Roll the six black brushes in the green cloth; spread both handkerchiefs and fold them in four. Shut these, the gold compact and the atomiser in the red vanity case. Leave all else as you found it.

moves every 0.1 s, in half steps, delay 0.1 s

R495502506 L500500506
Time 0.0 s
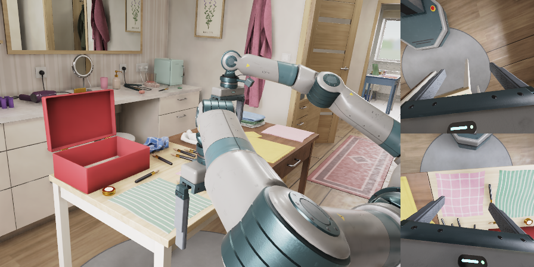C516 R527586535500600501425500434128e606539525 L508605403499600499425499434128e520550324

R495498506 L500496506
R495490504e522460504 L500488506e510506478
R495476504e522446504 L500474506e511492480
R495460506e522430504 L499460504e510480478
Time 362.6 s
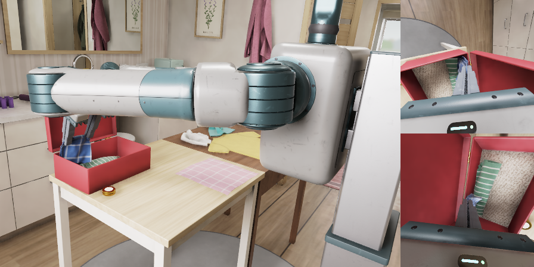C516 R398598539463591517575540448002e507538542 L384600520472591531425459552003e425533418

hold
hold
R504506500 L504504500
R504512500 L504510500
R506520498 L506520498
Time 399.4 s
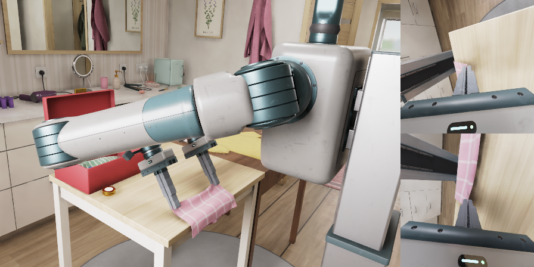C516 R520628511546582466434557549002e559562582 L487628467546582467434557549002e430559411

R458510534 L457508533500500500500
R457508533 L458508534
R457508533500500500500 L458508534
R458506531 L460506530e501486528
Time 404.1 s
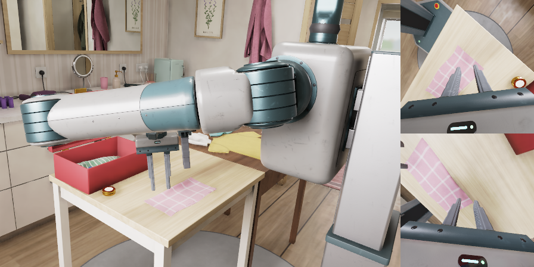C516 R493619527513598487493514599036e555548584 L475619479510599497403509478036e426546408

R502502492510546501500 L534502486503454508500
R502502492510546501500 L534502486504452509500
R501502490510546501500 L535502485504452509500
R501502490510546501504 L536502486504454509504
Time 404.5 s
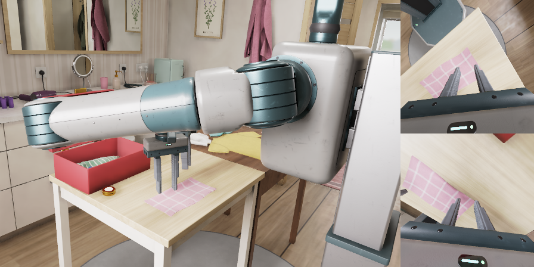C516 R493619526509599490520508598040e555548584 L480619476505600501412505453040e426548409

R501502490510546501500 L533502488503454508500
R501502490510546501500e488494496 L532502491503454508500
R501504490510546501500e488494496 L530504495504452509500
R497504485508544502500 L533506503504456509500
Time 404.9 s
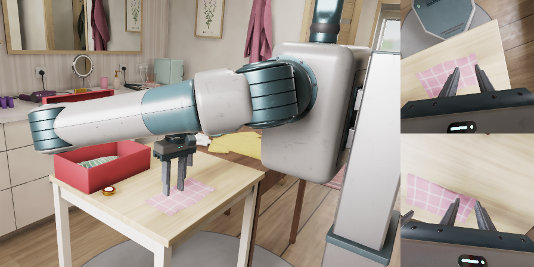C516 R493619524507600493545503589044e554549584 L485619474499600503427502432044e427552411

R485510465506532501500 L541510523502468506500
R471516440503518501503 L552518547499482503503e525516584
R459522422 L557524566
R453522416 L556526576
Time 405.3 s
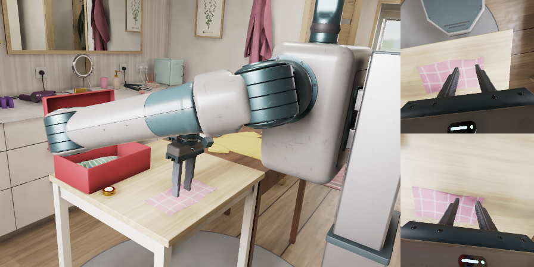C516 R490620518506600495560500580047e549550581 L492621479495600504440500420047e431556420

R460520426 L547522570
R468516442 L538516556
R482510464 L524510534
L514506517
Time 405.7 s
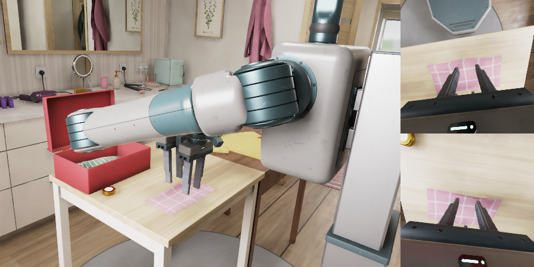C516 R483623506506600496560500580047e538553572 L499624489495600503441499420047e437559434

R498502494501500502500
hold
hold
hold
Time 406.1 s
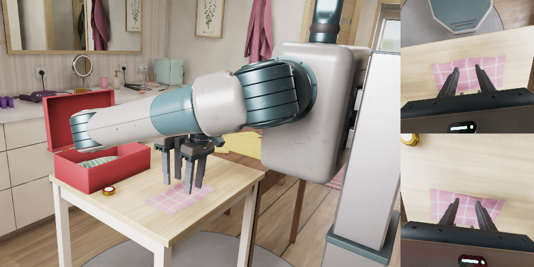C516 R482624505505600496560500580047e536554570 L500624491495600503441500420047e438560436

R503508501 L503508501
R503518501 L501518502501500502500
R506530501 L501530502
R504536500500498500500 L500536500
R503534501 L500534500
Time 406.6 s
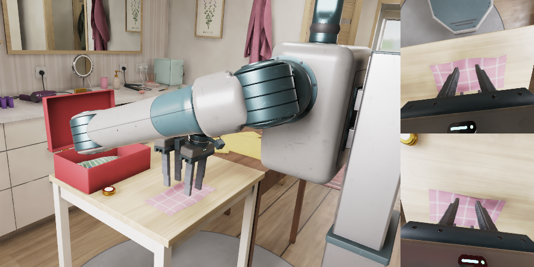C516 R482626505505600496560500580047e536555570 L500627491495600504440500420047e438561436

R503528501 L500528500
R503522501 L501522502
R503516501 L503516501
L503510501
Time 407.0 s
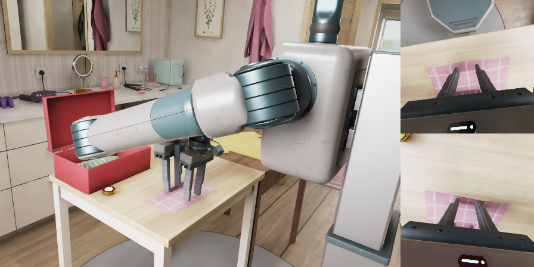C516 R482631505506600496559500581047e537558569 L500631491494600504440500420047e439564435

hold
hold
hold
R503504501 L503502501
R503506501 L503504501
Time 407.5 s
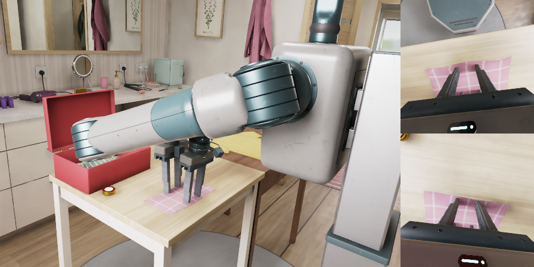C516 R482632505506600496559500581047e537559569 L500632491494600504440500420047e439565435

R503508501 L503508501
R503510501 L501508502
R503510498 L501510502
R504512500
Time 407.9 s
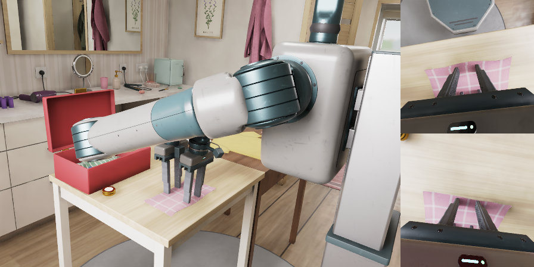C516 R482632505505600496559500581047e537559569 L500633491494600504440500420047e439565435

R503510501500500500490 L501508502500500500490
R503510501500500500490 L501508502500500500490
R503508501499500498497
R503508501499500498503 L502508499501500502503
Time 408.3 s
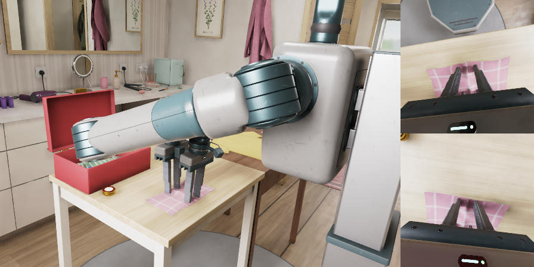C516 R482632505505600496559500581038e537559569 L500633491494600504440500420038e439565435

R503508501499500498492 L502506499501500502495
R503508501500500500490
R503508501500500500490
R504508500500500500503 L500508500
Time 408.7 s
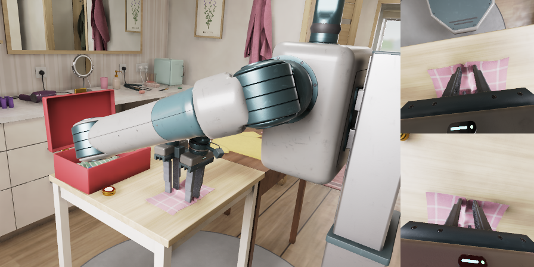C516 R482632505505600496559500581031e537559569 L500633491494600504440500420033e439565435

R504508500500500500495 L501508502500500500492
R504508500500500500490
hold
R504508502499500498503 L502506499
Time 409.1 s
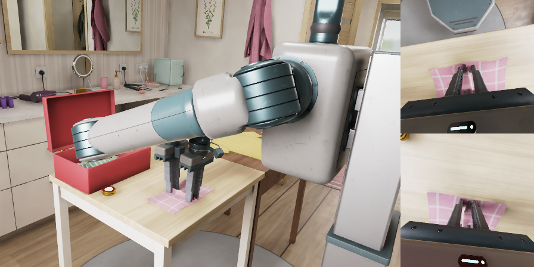C516 R482632505505600496559500581024e537559569 L500633491494600504440500420025e439565434

R504508502499500498496 L502506499500500500494
L502508499
hold
hold
R503508501500500500490 L503508501500500500492
